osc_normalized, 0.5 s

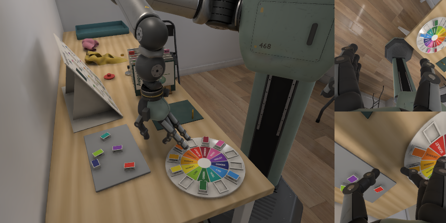R 475 -253 63, 1 0 -100, -24 97 0, 44, tips 0 -32 145, 23 96 135, 0 30 147, -23 102 130. L 443 199 319, 0 0 -100, 0 -100 0, 126, tips 0 76 145, 23 -74 147, 0 -74 147, -23 -74 147. Base. Camera 886 87 515, -68 -48 -56, -56 83 -3

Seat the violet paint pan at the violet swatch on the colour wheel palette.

[0.333, -0.517, -0.033, -0.004, -0.008, 0.536, 0.29, 0.000, 0.000, 0.000, 0.000, 0.022, -0.021, 0.000, 0.000, 0.000, 0.000, 0.000, 0.000, 0.000, 0.000, 0.000, 0.000, 0.000, 0.000, -1.00, 0.000, 0.000, 0.000, 0.000, 0.000, 0.000, 0.000, 0.000, 0.000, 0.000, 0.000, 0.000, 0.000, 0.000, 0.000]
